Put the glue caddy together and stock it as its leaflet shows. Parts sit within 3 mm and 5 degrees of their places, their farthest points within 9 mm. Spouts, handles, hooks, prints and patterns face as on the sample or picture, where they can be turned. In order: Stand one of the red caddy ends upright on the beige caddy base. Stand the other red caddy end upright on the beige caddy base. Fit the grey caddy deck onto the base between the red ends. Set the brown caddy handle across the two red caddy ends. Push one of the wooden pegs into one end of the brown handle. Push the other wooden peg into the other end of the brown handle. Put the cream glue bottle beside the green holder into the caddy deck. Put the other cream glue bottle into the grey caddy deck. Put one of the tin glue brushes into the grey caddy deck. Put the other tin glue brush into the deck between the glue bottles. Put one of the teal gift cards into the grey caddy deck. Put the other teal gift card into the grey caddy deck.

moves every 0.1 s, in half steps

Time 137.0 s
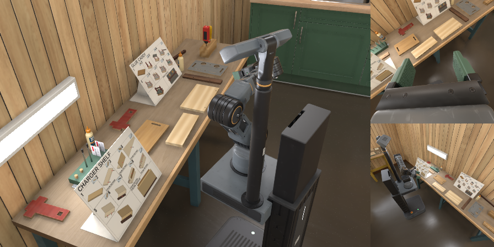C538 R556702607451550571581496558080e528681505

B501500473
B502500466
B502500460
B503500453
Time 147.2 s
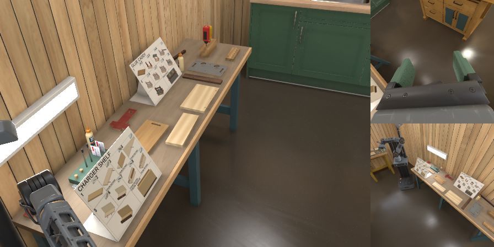C538 R488702368581550531538496408080e395681418

R498506510504486500500
R497508514507478498500
R495510517510470497500
R495512519510466495500
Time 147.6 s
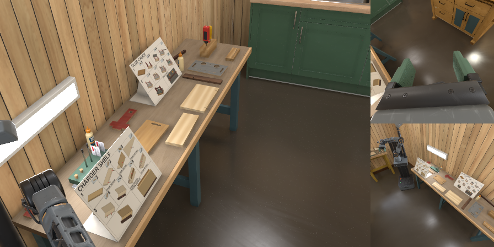C538 R487704370575548545552500414080e399677416

R495512519510466495500
R492512520510464495500
R491514522510464495500
R491514522510464495500
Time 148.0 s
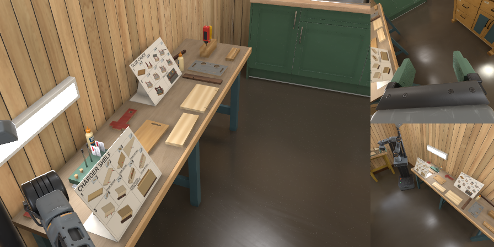C538 R486707375562541567572504431080e404672408

R488514525509464495500
R487512527507464492500
R487512527507464492500
R488512530507464492500
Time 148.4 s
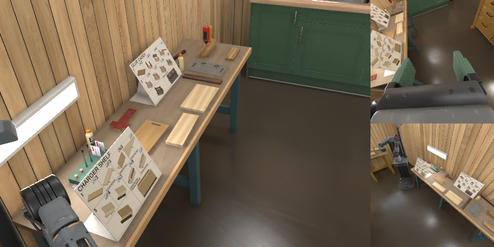C538 R483710380544534583588504452080e408668400

R488512532507466492500
R485512533506466491500
R482510536506464491500
R481510538506464491500
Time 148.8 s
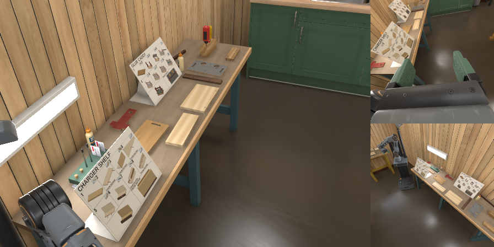C538 R480712387523528593597499476080e410666394

R480510539504466489500
R478508541504466489500
R475508542504464489500
R475508542503464486500
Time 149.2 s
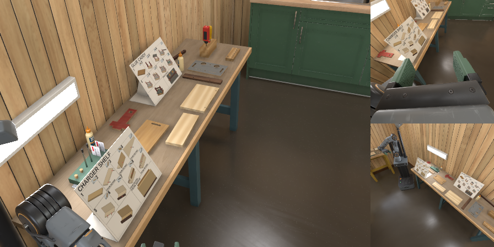C538 R475714396500524597600492502080e411665389

R474506544503466486500
R472506545503466486500
R470506544503466486500
R468506543505466487500
